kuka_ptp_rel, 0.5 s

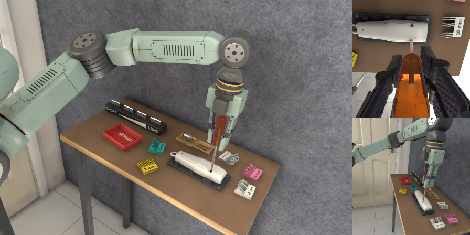R joints 21 116 85 75 65 101 -81, 483 -499 958, -1 0 -100, -32 -95 0, 25. Torso joints 542. Camera -137 -468 1406, 83 12 -55, 20 -98 9

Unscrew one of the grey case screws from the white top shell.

PTP_REL {A1 -0.71, A2 0.42, A3 0.03, A4 0.94, A5 -0.15, A6 -1.01, A7 -53.52}
GRIP(15.4)
